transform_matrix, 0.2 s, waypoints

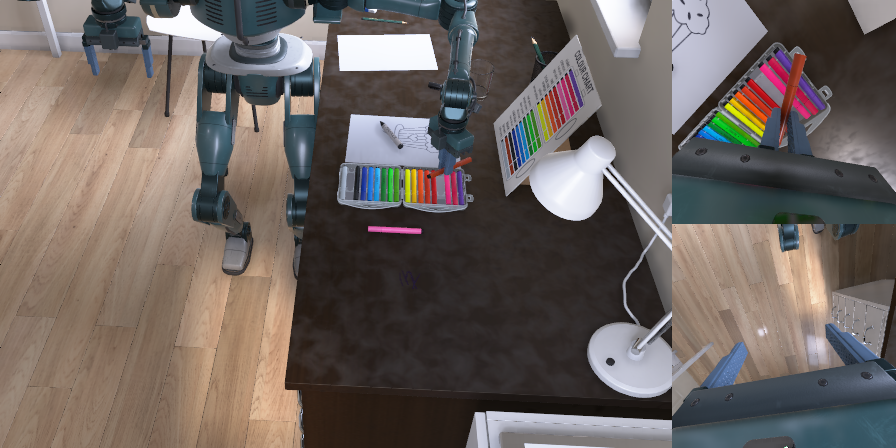R 400 -221 1064, -1 -1 -100, 0 100 -1, 110. L 409 516 831, 0 0 -100, 82 57 0, 11. Base. Camera 1757 321 1937, -72 -4 -70, -6 100 1
right matrix: -1.000 0.000 -0.008 0.400 0.000 1.000 -0.008 -0.221 0.008 -0.008 -1.000 1.064; gripper: 0.110
left matrix: -0.569 0.822 0.000 0.409 0.822 0.569 -0.003 0.516 -0.002 -0.002 -1.000 0.831; gripper: 0.011
base: 0.000 0.000 0.000

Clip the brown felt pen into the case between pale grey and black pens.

left matrix: -0.304 0.953 -0.001 0.407 0.953 0.304 -0.003 0.485 -0.002 -0.002 -1.000 0.835; gripper: 0.007
